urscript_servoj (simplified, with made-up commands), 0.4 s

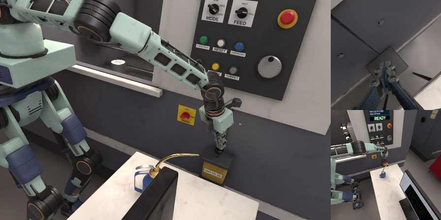R joints 13 85 47 59 -44 37 -35, 711 185 80, 21 34 -92, 86 -51 0, 0. Torso joints 370. Camera 757 -557 612, -30 81 -50, 92 38 7
servoj([0.2337, 1.4793, 0.8250, 1.0303, -0.7707, 0.6522, -0.6126])
rq_move(255)
set_torso([0.370])

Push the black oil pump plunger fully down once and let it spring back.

servoj([0.2286, 1.5074, 0.8153, 1.0110, -0.7695, 0.6470, -0.6242])
set_torso([0.369])
